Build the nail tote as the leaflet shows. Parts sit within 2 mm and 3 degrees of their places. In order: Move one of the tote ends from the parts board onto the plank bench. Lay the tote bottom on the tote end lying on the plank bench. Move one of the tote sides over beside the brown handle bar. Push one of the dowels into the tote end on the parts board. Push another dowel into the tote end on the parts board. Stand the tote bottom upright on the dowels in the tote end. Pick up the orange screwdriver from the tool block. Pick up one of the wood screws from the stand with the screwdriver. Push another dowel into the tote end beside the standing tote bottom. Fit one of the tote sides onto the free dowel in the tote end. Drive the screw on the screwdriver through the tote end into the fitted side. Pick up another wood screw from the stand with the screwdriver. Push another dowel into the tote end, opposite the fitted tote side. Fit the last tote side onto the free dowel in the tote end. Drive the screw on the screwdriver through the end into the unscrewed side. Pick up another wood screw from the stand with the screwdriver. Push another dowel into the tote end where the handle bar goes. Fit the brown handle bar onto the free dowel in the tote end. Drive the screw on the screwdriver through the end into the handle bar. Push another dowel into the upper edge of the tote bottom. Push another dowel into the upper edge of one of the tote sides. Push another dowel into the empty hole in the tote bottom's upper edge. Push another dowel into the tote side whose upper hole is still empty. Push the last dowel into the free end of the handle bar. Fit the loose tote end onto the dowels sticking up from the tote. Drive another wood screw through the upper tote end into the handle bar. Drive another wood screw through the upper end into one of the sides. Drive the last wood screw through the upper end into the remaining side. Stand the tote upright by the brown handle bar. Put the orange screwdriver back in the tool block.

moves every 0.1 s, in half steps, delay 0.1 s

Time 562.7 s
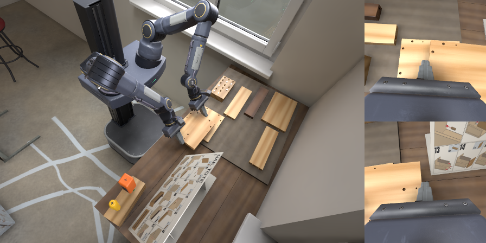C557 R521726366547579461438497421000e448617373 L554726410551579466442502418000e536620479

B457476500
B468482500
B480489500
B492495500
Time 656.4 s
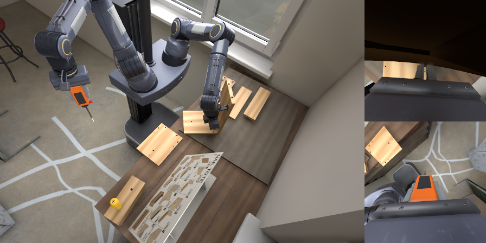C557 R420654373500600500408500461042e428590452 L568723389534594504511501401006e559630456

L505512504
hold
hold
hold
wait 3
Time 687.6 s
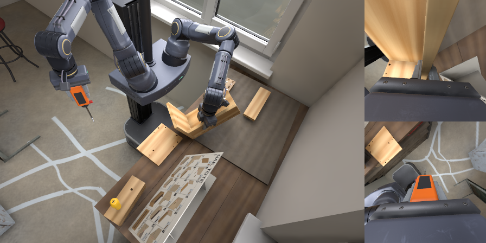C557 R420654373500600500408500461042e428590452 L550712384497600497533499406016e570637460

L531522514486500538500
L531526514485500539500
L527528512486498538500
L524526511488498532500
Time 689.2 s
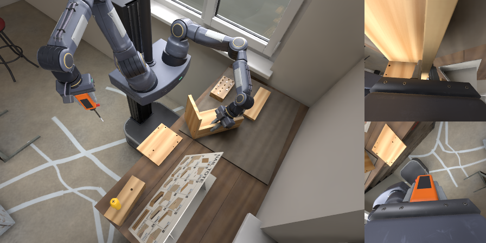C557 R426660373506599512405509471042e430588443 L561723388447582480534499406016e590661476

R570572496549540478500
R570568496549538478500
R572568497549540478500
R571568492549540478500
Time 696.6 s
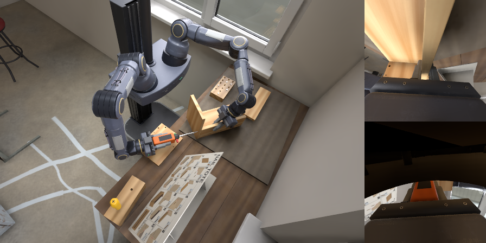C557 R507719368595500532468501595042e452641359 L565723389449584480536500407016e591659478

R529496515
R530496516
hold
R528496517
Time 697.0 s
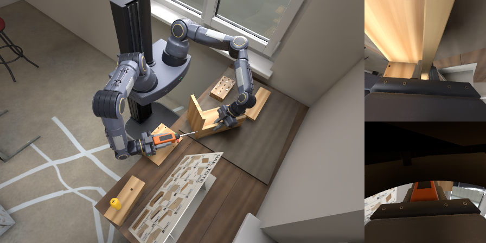C557 R508719368595500532468501595042e452641359 L565723389449584480536500407016e591659478

R528496517
R530496516
R530496516
hold
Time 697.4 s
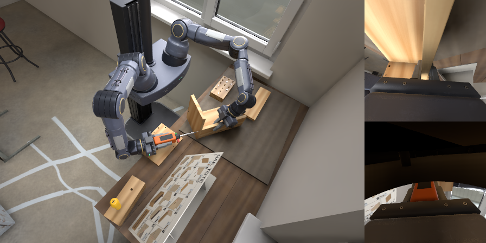C557 R509719368595500532468501595042e452641359 L565723389450584480536500407016e591659478

R528496517
R530496517
hold
R530496516
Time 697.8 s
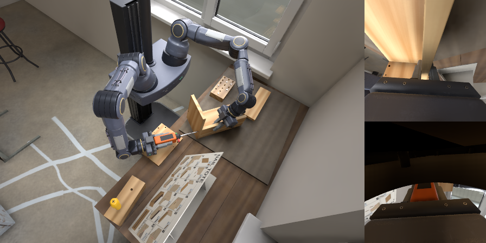C557 R509719369595500532468501595042e452641359 L565723389450584480536500407016e591659478

R530496516
hold
R530496517
hold
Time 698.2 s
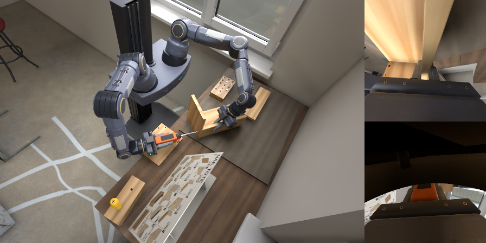C557 R510719369595500532468501595042e452641359 L565723389450584481536500407016e591659478

R530496517
R530496516
R530496516
hold
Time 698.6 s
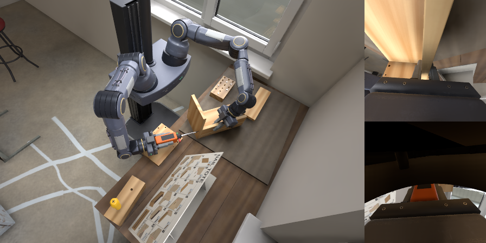C557 R510719369595500532468501595042e453641359 L565723389450584481536500407016e591659477

R530496517
hold
R530496517
R530496516
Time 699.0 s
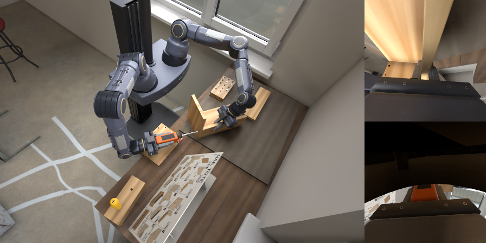C557 R511719369595500532468501595042e453641359 L565723389450584481536500407016e591659477

hold
R530496516
hold
R530496517
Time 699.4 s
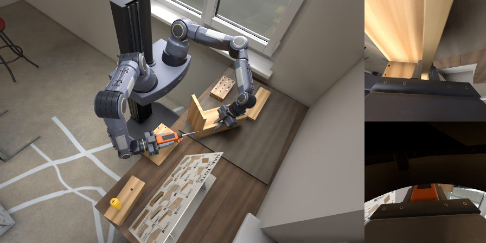C557 R511719369595500532468502595042e453641359 L565723389450584481536500407016e591659477

hold
R530496517
hold
R530496517
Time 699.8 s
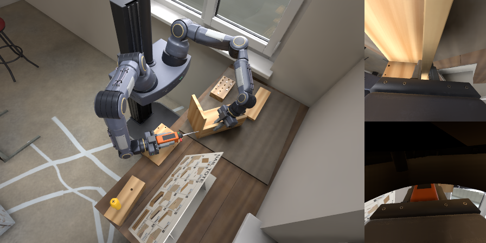C557 R512719369595500532468502595042e453641359 L565723389450585481536500407016e591659477

hold
R530496517
hold
R530496516
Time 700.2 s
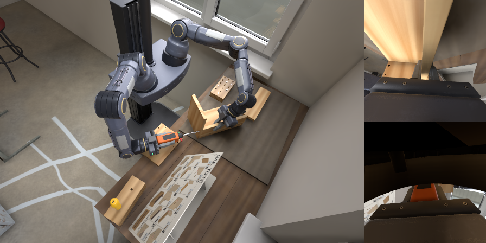C557 R512719370595500532468502595042e454641359 L565723389450585481536500407016e591659477

hold
R530496517
hold
hold
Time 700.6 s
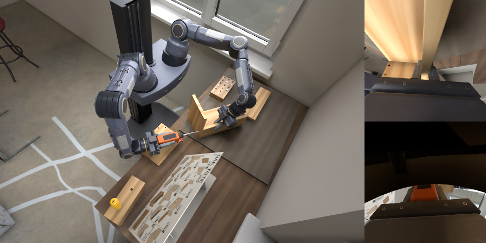C557 R513719370595500532468502595042e454641359 L565723389450585481536500407016e591659477

R530496517
hold
hold
R530494516
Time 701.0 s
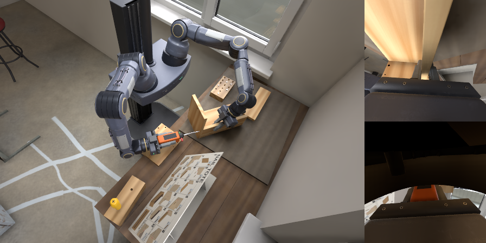C557 R513719370595500532468502595042e454641359 L565723389450585481536500407016e591659477

hold
hold
R528496517
hold
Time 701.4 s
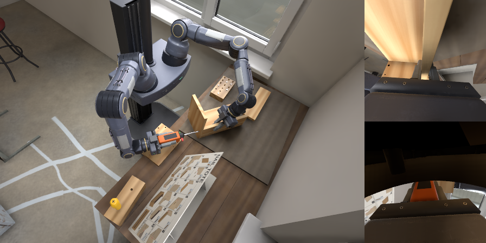C557 R514719370595500532468502595042e454641359 L565723389450585481536500407016e591659477

R526496516
hold
hold
R528496517
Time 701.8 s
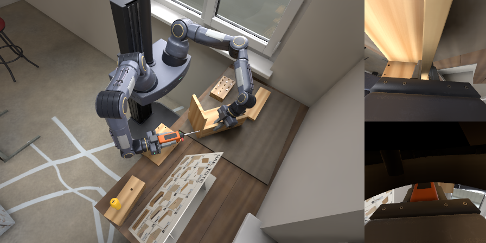C557 R514719370595500532468502595042e454641359 L565723389450585481536500407016e591659477

R530496517
hold
hold
R530496516
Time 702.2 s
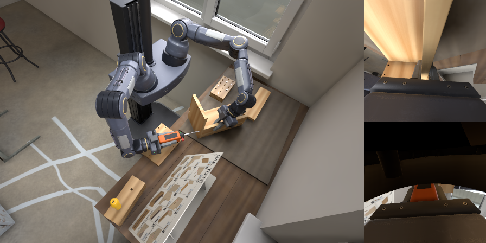C557 R514719370595500532468502595042e454641359 L565723389450585481536500407016e590659477

hold
R530496516
hold
R530494517
hold
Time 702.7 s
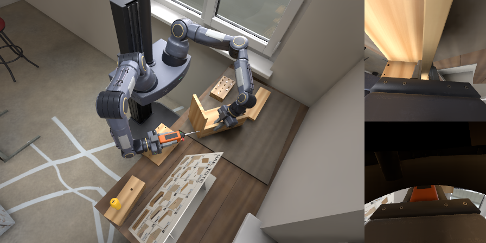C557 R515719370595500532468502595042e455641359 L566723389450585481536500407016e591659477

hold
R529496515
R523496513
R515496510
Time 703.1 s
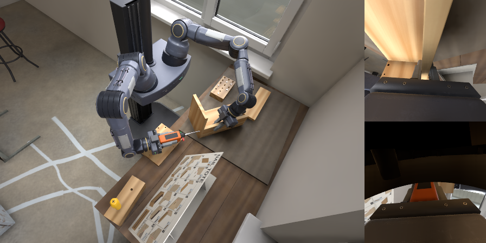C557 R515719371595500532468502595042e455641359 L566723389450585481536500407016e591659477

R502494507
R487494501
R478494496
R470496493
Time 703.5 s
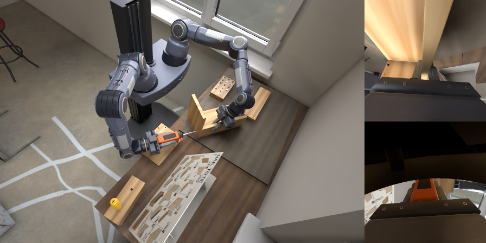C557 R513719370594500533467501594042e454641359 L563723388450585482534500406016e590659476

R466496489
R464496489
R471496491
R480498497
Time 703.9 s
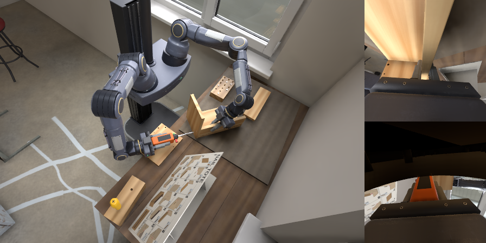C557 R505718367594500533467500594042e451641359 L562723388449584482533500406016e590659476

R489498500
hold
hold
hold
R486498497 L500490500497498497500
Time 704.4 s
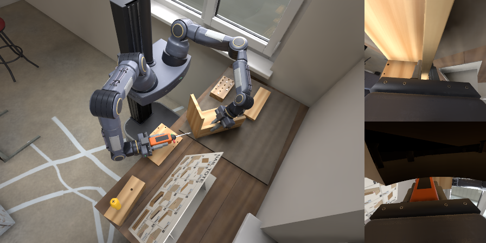C557 R503719367594500533467500594042e449641359 L561723388449584482533500406016e590659476

R469496491 L500482500500498489500
R447492487496498500500 L502468501506500477500
R434484488490492503500 L506458502514504467500
R426468498478482509500 L508454501516508461500
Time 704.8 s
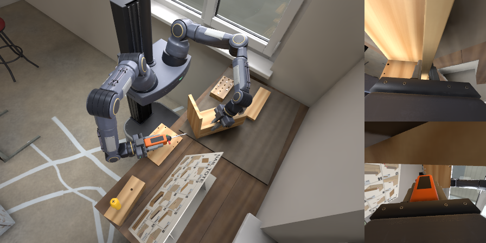C557 R498718365594501534466501594042e447641359 L562721387456588482534498406016e589654475

R424452508467474515500 L513460500517508459500
R427438518457466518500 L515466501515508459500
R428434520454462519500 L515472501513508458500
R428432520452462521500 L510476502513510458500e455474466
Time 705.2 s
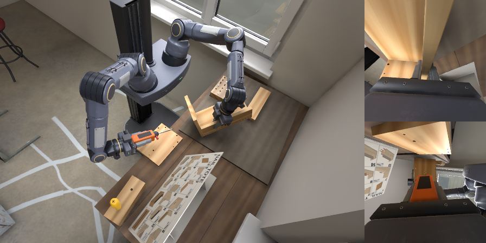C557 R481709366584521549447519583042e444627366 L564713387486599495528499404016e579642468

R427434520454462519500 L508478503513510458500e455480466
R425432517453462519500 L505482504513510458500e452480467
R424432516452462521500 L505484504512508457500e450478469
R424432515452462521500 L504488506512508457500e448478472
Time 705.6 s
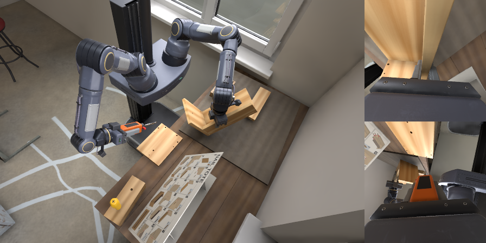C557 R467697368568546557427532561042e444608381 L566710386513599502521499402016e570636461

R426432515454462521500 L504490508510510457500e450480475
R423430512452460521500 L501492509510510457500e451486476
R424430510452460521500 L501496509510510457500e451492476
R424430508454462521500 L502500511508508456500e451494476
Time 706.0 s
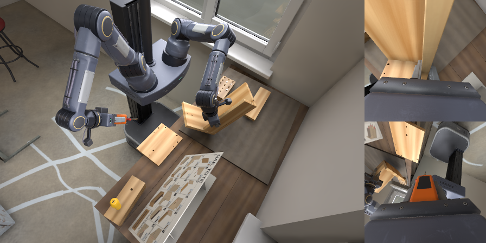C557 R450682371541576550409534523042e442593402 L567709387546589506514499401016e561631456

R425430506452462521500 L501506513508508454500e450500473
R425430506454462521500 L496512511508506456500e449510470
R425426506454462521500 L488518508507506458500e443522464
R430428506454464519500 L483522506506504462500e444528466
